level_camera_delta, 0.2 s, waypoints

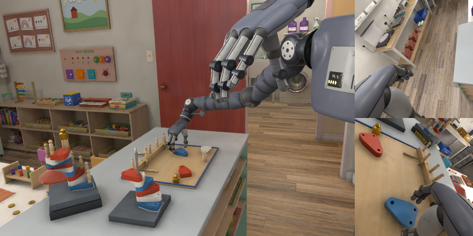R -19 503 1292, 0 100 0, -79 0 -61, 61, tips 15 9 124, 23 85 126, 6 85 125, -10 40 66, -22 39 59. L 109 75 426, 0 100 0, 95 0 32, 96, tips 15 12 123, 21 -106 124, 4 -106 125, -13 -107 122, -28 -104 102. Base. Camera 541, -1 26 96, 100 5 0

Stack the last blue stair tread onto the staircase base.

R500511500500500500477t500513500i500489500m500488500r500500500l500500499 L500500500
